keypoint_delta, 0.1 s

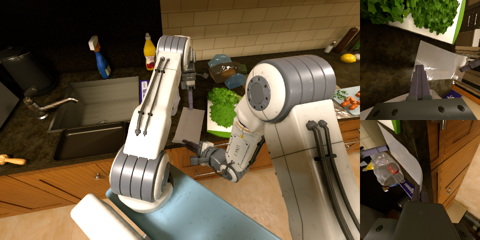R 22 572 339, -57 50 65, -16 70 -69, 2. L 57 583 557, 8 85 -52, 13 -53 -84, 0. Camera 599, 0 78 63, 100 0 0

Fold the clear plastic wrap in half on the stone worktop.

R498502494500503496501497503 L500502500500500500500500500
